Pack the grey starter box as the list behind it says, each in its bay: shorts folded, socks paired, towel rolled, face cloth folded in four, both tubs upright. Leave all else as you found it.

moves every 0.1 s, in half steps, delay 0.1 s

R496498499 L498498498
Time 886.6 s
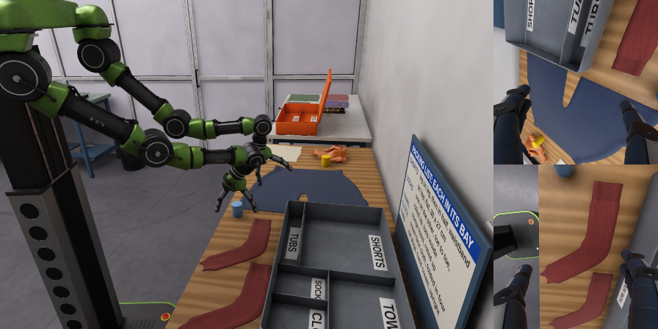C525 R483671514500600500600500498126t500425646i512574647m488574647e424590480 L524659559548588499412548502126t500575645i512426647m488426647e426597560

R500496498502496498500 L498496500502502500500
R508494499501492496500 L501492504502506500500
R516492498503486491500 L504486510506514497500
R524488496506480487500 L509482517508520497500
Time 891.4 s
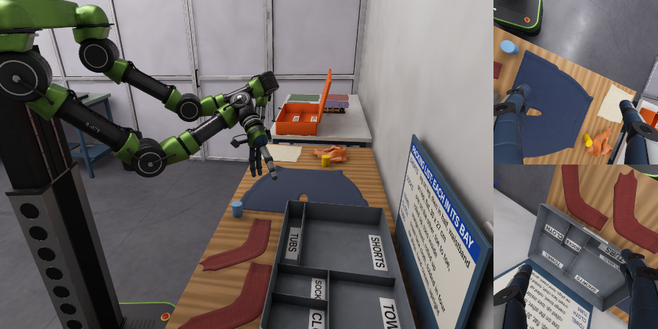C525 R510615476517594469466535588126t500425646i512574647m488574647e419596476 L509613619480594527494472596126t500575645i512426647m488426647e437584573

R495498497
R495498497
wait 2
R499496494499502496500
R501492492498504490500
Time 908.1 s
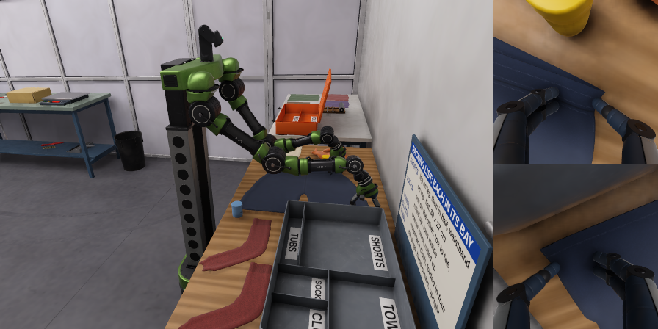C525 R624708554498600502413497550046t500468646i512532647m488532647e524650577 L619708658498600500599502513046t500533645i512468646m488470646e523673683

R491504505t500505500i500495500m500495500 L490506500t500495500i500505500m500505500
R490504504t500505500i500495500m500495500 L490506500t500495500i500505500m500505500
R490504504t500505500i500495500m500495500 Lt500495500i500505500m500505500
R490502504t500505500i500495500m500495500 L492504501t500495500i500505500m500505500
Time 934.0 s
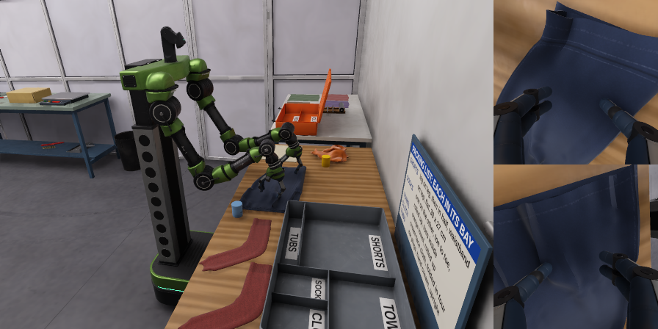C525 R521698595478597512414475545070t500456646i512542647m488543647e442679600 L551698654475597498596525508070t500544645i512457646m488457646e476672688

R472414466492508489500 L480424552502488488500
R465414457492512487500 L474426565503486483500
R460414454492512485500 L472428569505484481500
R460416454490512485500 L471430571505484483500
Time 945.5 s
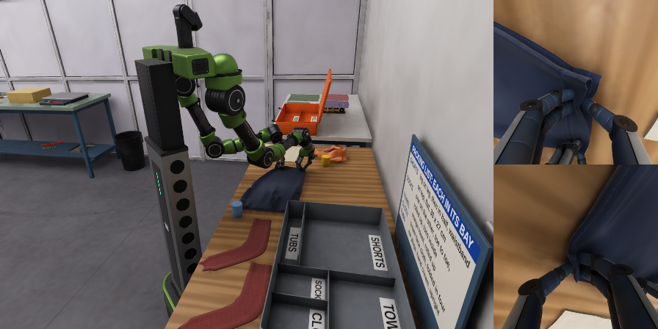C525 R573707670481598508409485461003t500490647i512511647m488509648e510652595 L545707676510598481531515594007t500515646i512492646m488492647e449662656

Ri500499500m500492499 Li500497501m500507499
Ri500501500m500492499 Lt500493497i500502500m500505497
Rt500513494i500493497m500491495 Lt500484493i500509497m500512493
Rt500522489i500486494m500484491 Lt500475487i500515493m500519489
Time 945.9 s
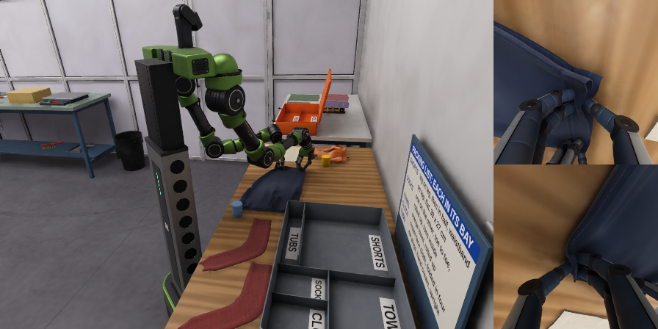C525 R573707670481598506409485462002t500488647i512510646m488507649e510652595 L545707676511597480531516594005t500515646i512492645m488494647e449662656

Rt500529484i500480491m500479488 Lt500475487i500516493m500520490
Rm500479488 Lm500519490
Lt500477488
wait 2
R498494498502500500500 L496496499502500500500
R495482497504500497500 L496482499504500499500
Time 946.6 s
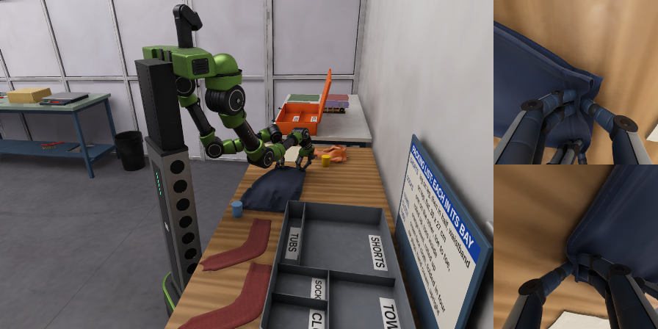C525 R573707670481598507409485462000t500491646i512509646m488507647e510652595 L545707676511597480531516594001t500512644i512494644m488495646e449662656

R495464497505500495500 L495464497506500497500
R495446495507500495500 L495446495508500497500
R495432493507500493500 L495432493507498495500
R494426489507502493500 L494426489509498495500
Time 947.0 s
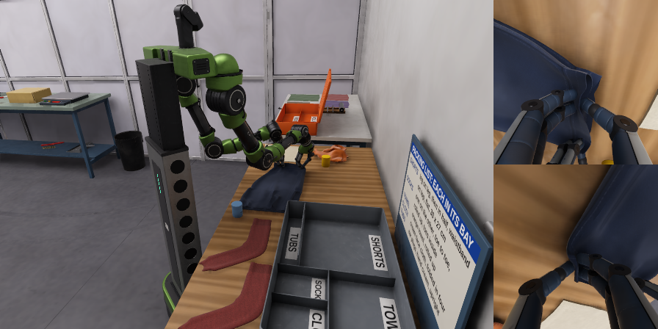C525 R572699669484598511409489461000t500491646i512509646m488507647e508654592 L544700675513598484531511594000t500512644i512494644m488496646e448662655

R496424485507502493500 L494424485509500495500
R495424481507500493500 L493424481507500495500
R494426477507500493500 L495424479507500495500
R494426477507500493500 L494426475507500495500
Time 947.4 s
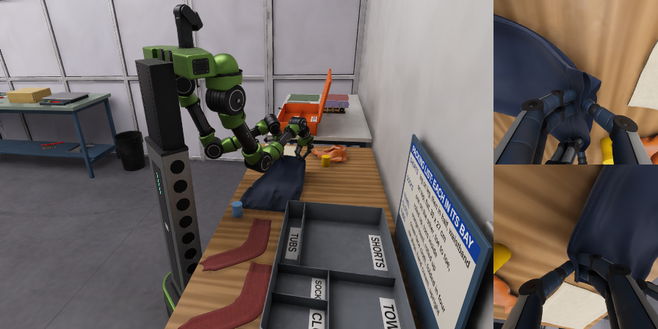C525 R572686666488598515408495461000t500491646i512509646m488507647e506656590 L543686672516598489531506595000t500512644i512494644m488496646e449662654

R494430477505500495500 L492430477507500495500
R493438479503500495500 L492438477505500495500
R493450483504500497500 L493450483
R496462486 L494462487502500498500
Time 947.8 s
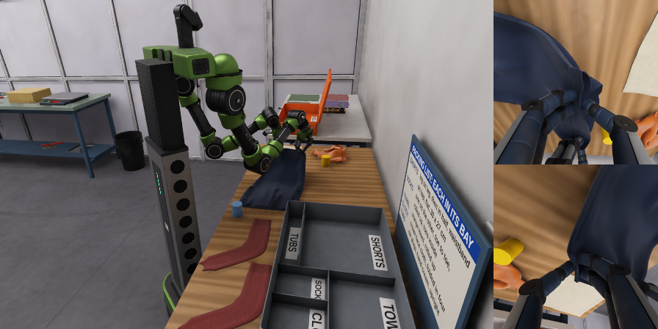C525 R571675663492598519408499461000t500491646i512509646m488507647e506657588 L543675668519598493531501595000t500512644i512494644m488496646e451662652

R497478492502500498500 L497476492
hold
hold
hold
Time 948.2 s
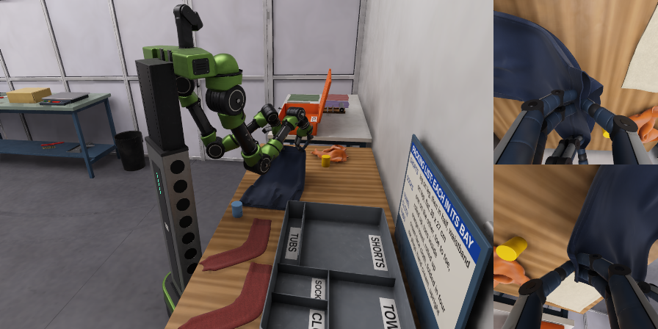C525 R571672662492598519408500461000t500491646i512509646m488507647e506657588 L542672668520598493531501595000t500512644i512494644m488496646e451661652

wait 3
R500496498
R500490498e502490502 L496490501e500492500
R498478498e502478502 L496478501e500480500
R498464500e502464502 L498464500e500464500
R498452500e503452504 L498452500e502454500
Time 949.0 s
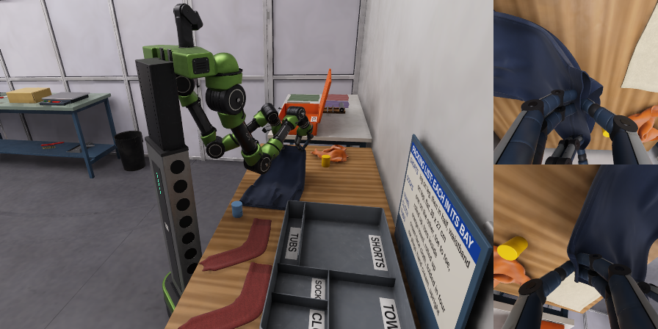C525 R571670662492598519408500461000t500491646i512509646m488507647e506654588 L542670668520598493531501595000t500512644i512494644m488496646e451658652

R498440498e505446505 L498440498e506448499
R498438498e505446505 L498438498e506448499
R498442498e505448503 L498442498e504448499
R500444500e505448503 L498444500e502448500
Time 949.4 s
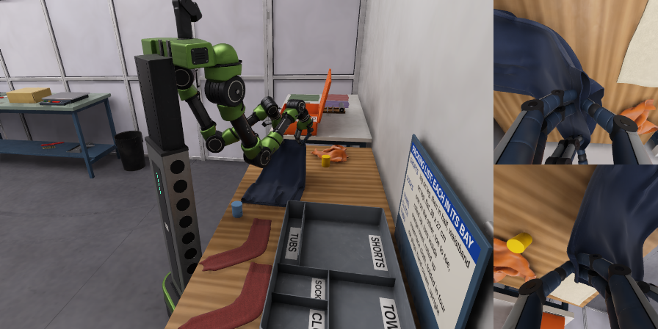C525 R571660662492598519408500461000t500491646i512509646m488507647e506644588 L542660668520598493531501595000t500512644i512494644m488496646e452649652

R500446500e505446503 L496444501e502448500
R498450500e502448502 L496448501e500448500
R498450498e502448500 L496450499e500450500
R498450498e502448502 L498450498e500450500
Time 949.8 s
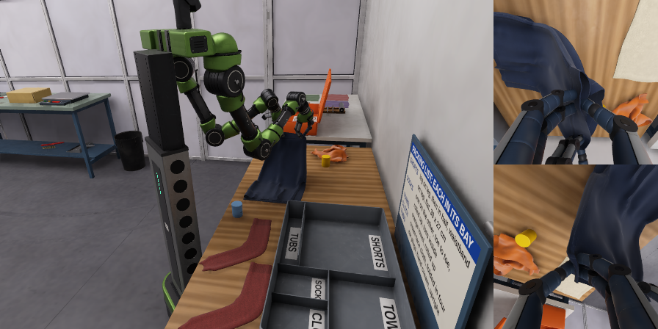C525 R571651662492598519408500461000t500491646i512509646m488507647e506635589 L542651668520598493531501595000t500512644i512494644m488496646e452640652

R498448498e502448502 L498448498e502450500
R498446498e502448502 L498446500e502450500
R498448498e502448502 L498448500e502450500
R498448498e502448502 L498446500e502450500
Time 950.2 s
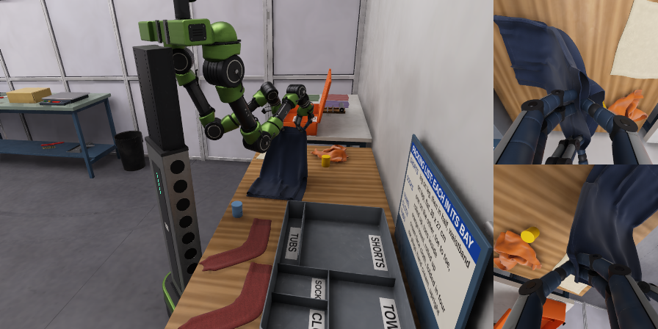C525 R571641662492598519408500461000t500491646i512509646m488507647e506626589 L542642668520598493531501595000t500512644i512494644m488496646e452631652

R498450498e502448502 L498448498e500450500
R498450500e502448502 L496450499e500450500
R498456500e502450500 L496456499e496450501
R498466498e500456498 L496466499e494456501
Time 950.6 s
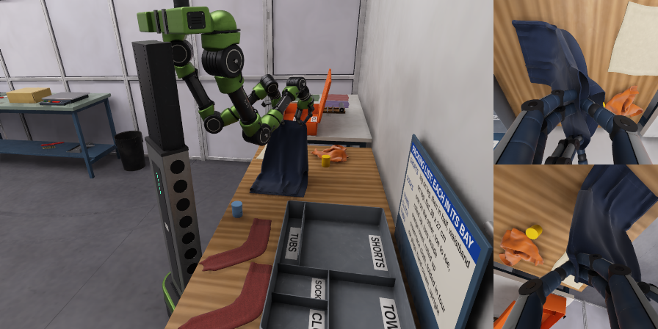C525 R571633662492598519408500461000t500491646i512509646m488507647e506617588 L542633668520598493531501595000t500512644i512494644m488496646e452622652

L498480500
hold
hold
R500496500
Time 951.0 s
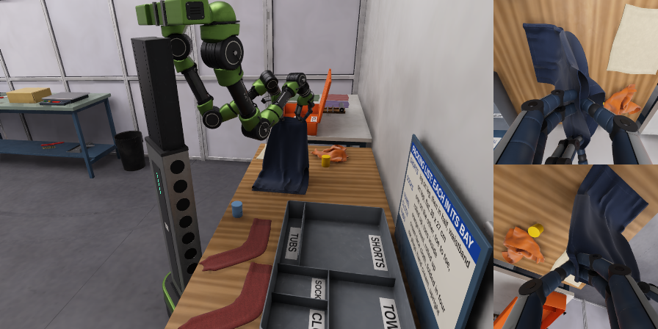C525 R570630662492598519408500461000t500491646i512509646m488507647e506614588 L542630668520598493531501595000t500512644i512494644m488496646e451619652

hold
hold
L496496499
hold
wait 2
